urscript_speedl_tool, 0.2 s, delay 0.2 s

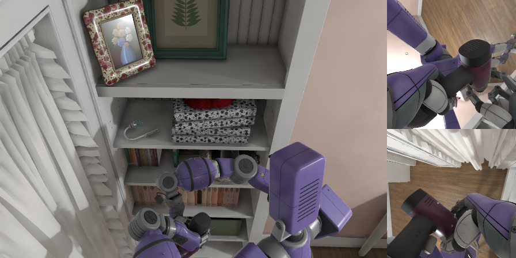R -8 960 486, 75 23 -62, -39 91 -14, 54, tips 15 13 124, 23 86 126, 6 80 125, -10 40 66. L 7 875 486, 47 49 73, -65 -37 67, 0, tips 14 -44 120, 21 -56 122, 5 -52 121, -12 -51 119. Camera 2285, -1 68 74, 100 1 0

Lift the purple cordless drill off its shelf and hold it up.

speedl(in_tool([0.000, 0.000, 0.000, 0.00, 0.00, 0.00]), a=5) # right
rq_move(122) # right
set_thumb([0.000, -0.022, 0.000]) # right
set_index([0.000, -0.024, 0.000]) # right
set_middle([0.000, 0.014, 0.000]) # right
set_ring([0.000, 0.000, 0.000]) # right
speedl(in_tool([0.000, 0.000, 0.000, 0.00, 0.00, 0.00]), a=5) # left
rq_move(255) # left
set_thumb([0.000, 0.000, 0.000]) # left
set_index([0.000, 0.000, 0.000]) # left
set_middle([0.000, 0.000, 0.000]) # left
set_ring([0.000, 0.000, 0.000]) # left
